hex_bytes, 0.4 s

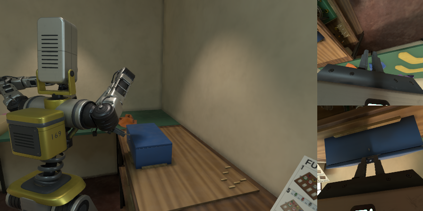R -205 402 1013, 78 57 25, -30 0 95, 22. L -565 298 1148, 8 97 24, -96 1 29, 12. Base. Camera 549, 0 22 98, 100 -2 0

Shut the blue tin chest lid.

8048008027FD8027F7B13800800800800800800E34800800800
